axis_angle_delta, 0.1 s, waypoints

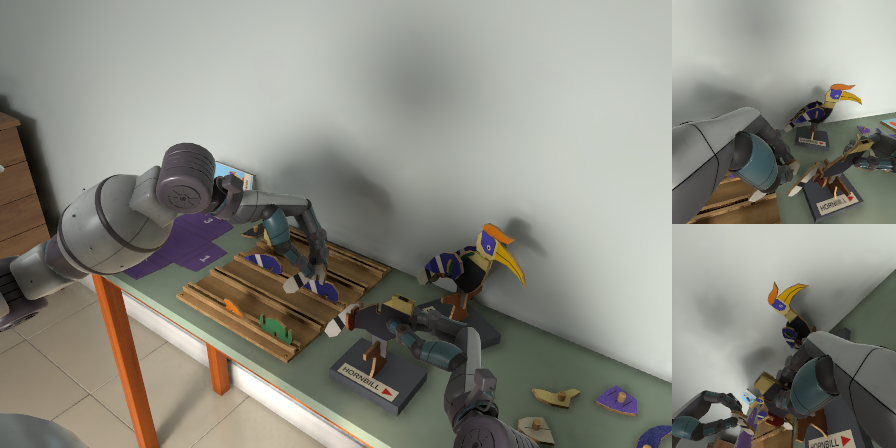R 696 -134 138, 9 100 -2, 99 -9 -9, 1, tips 21 44 153, 34 64 155, 9 68 154. L 691 47 178, 4 -55 -83, -100 1 -5, 1, tips 21 -46 153, 33 -68 154, 9 -67 155. Base. Camera 114 -422 697, 70 51 -51, 59 -80 1

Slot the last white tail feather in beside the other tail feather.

right position: 0.0 0.0 0.0; rotation: -0.99 -0.04 -0.16 0.2; gripper: 0.0; thumb: 0.2 1.5 -0.5; index: -0.3 -1.1 -0.5; middle: 0.0 -0.7 -0.4
left position: -0.6 -4.2 0.0; rotation: -0.99 -0.08 -0.09 6.2; gripper: 0.0; thumb: 0.1 -1.6 -0.5; index: -0.1 0.7 -0.3; middle: 0.0 0.9 -0.4
base: 0.1 0.0 0.0
